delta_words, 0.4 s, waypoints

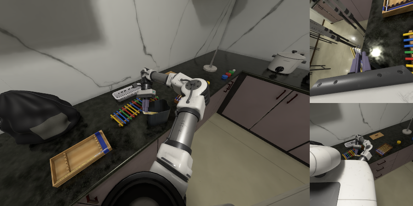R -58 454 426, -5 66 -75, -84 38 39, 7. Base. Head -14 43. Camera 1477, 0 68 73, 100 0 0

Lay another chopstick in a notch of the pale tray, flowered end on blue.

R left 7 up 11 near 6 tipaway 1 cw 1 tipleft 1 close 7 B500500500
